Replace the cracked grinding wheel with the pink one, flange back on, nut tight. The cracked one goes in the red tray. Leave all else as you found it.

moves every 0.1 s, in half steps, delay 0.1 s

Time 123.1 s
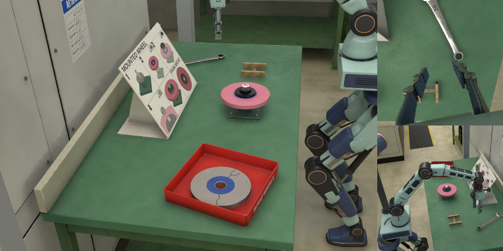C533 R524695733499600500506500600060e606601702

R541484486501526498540
R519494492499512496540
R504498499499504498540
R499500502499500498540
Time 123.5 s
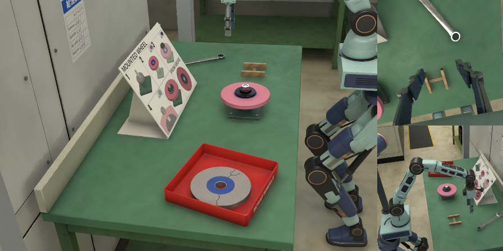C533 R532692731499600500523500597090e611597700

R500500500501500498540
R500500500500500500527
R500500500
hold
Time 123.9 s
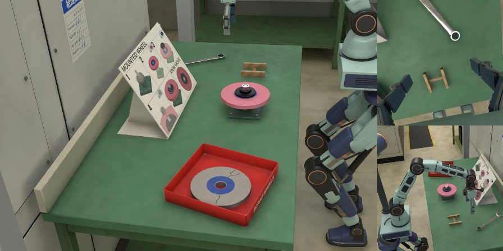C533 R532692731500600500523500597137e611597700

hold
hold
hold
hold
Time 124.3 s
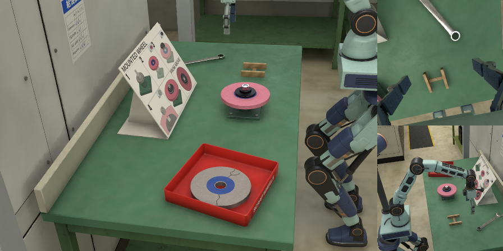C533 R532692731500600500523500597138e611598700

hold
hold
hold
hold
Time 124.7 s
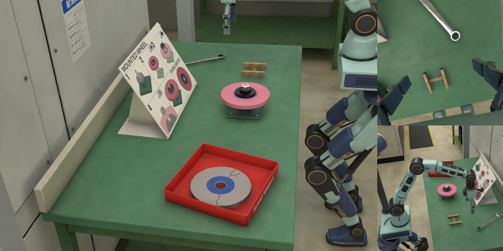C533 R532692731500600500523500597138e611598700

done
